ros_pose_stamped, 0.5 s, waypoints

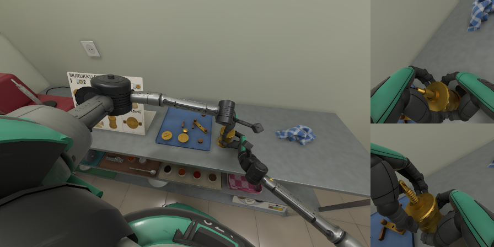R 495 -6 42, 36 79 -49, 91 -42 0, 49, tips 15 13 124, 24 76 125, 6 78 125, -10 43 56, -22 42 51. L 495 -2 96, 0 1 -100, -98 19 0, 59, tips 16 -8 125, 24 -83 125, 7 -82 125, -10 -42 56, -22 -42 51. Base. Head 23 46. Camera 101 32 559, 59 27 -76, 39 -92 -2
right_pose: {position: {x: 0.4950, y: -0.0058, z: 0.0424}, orientation: {x: -0.726, y: -0.465, z: -0.426, w: 0.274}}
right_gripper: {position: 0.0495}
right_thumb: {thumb_x: 0.0148, thumb_y: 0.0127, thumb_z: 0.1245}
right_index: {index_x: 0.0238, index_y: 0.0763, index_z: 0.1252}
right_middle: {middle_x: 0.0063, middle_y: 0.0781, middle_z: 0.1255}
right_ring: {ring_x: -0.0103, ring_y: 0.0432, ring_z: 0.0560}
right_little: {little_x: -0.0220, little_y: 0.0418, little_z: 0.0510}
left_pose: {position: {x: 0.4953, y: -0.0015, z: 0.0963}, orientation: {x: -0.638, y: 0.770, z: 0.004, w: 0.002}}
left_gripper: {position: 0.0594}
left_thumb: {thumb_x: 0.0156, thumb_y: -0.0081, thumb_z: 0.1246}
left_index: {index_x: 0.0243, index_y: -0.0831, index_z: 0.1255}
left_middle: {middle_x: 0.0066, middle_y: -0.0820, middle_z: 0.1252}
left_ring: {ring_x: -0.0098, ring_y: -0.0419, ring_z: 0.0562}
left_little: {little_x: -0.0219, little_y: -0.0418, little_z: 0.0509}
base: {forward: 0.0000, left: 0.0000, turn_left: 0.000}
head: {pan: 0.401, tilt: 0.800}

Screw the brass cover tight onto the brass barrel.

right_pose: {position: {x: 0.4951, y: -0.0061, z: 0.0425}, orientation: {x: -0.726, y: -0.466, z: -0.426, w: 0.274}}
right_gripper: {position: 0.0347}
right_thumb: {thumb_x: 0.0173, thumb_y: 0.0505, thumb_z: 0.1145}
right_index: {index_x: 0.0219, index_y: 0.0562, index_z: 0.1202}
right_middle: {middle_x: 0.0054, middle_y: 0.0600, middle_z: 0.1204}
right_ring: {ring_x: -0.0106, ring_y: 0.0428, ring_z: 0.0555}
right_little: {little_x: -0.0213, little_y: 0.0410, little_z: 0.0516}
left_pose: {position: {x: 0.4960, y: -0.0001, z: 0.0928}, orientation: {x: -0.259, y: 0.966, z: -0.002, w: 0.003}}
left_gripper: {position: 0.0445}
left_thumb: {thumb_x: 0.0174, thumb_y: -0.0421, thumb_z: 0.1185}
left_index: {index_x: 0.0228, index_y: -0.0661, index_z: 0.1236}
left_middle: {middle_x: 0.0063, middle_y: -0.0681, middle_z: 0.1224}
left_ring: {ring_x: -0.0099, ring_y: -0.0422, ring_z: 0.0557}
left_little: {little_x: -0.0216, little_y: -0.0419, little_z: 0.0505}
base: {forward: 0.0000, left: -0.0001, turn_left: 0.000}
